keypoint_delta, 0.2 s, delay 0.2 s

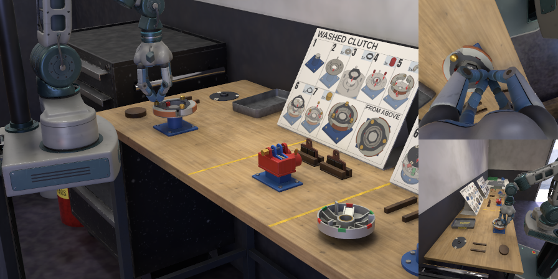R -180 547 1844, 0 100 0, -72 0 70, 7, tips 0 -14 157, 13 0 157, 0 12 158, -13 0 157. Base. Camera 654, -2 35 94, 100 5 0

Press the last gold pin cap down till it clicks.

R500500500494500505505500495t500508500i493500500m500494500r507500500 B500500500
